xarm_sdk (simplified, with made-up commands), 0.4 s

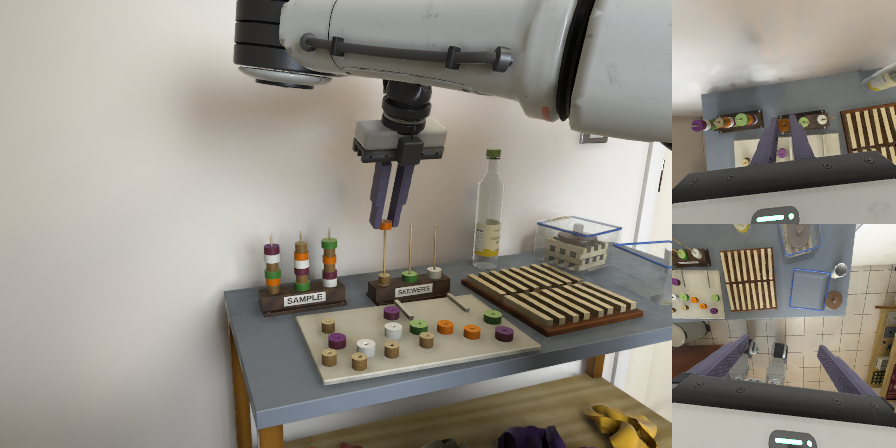R 422 -127 299, 0 0 -100, 0 -100 0, 128. L 599 294 142, 34 6 -94, 19 -98 0, 21. Base. Camera -153 477 343, 96 -13 -26, -14 -99 -1
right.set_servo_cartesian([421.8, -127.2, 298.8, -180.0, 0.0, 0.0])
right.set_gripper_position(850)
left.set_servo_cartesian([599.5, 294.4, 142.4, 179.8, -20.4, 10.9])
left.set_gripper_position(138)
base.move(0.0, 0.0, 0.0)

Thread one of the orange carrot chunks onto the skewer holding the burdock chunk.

right.set_servo_cartesian([422.0, -127.1, 298.5, -180.0, 0.0, 0.0])
left.set_servo_cartesian([596.6, 295.1, 86.6, 179.9, -19.9, 10.9])
left.set_gripper_position(73)
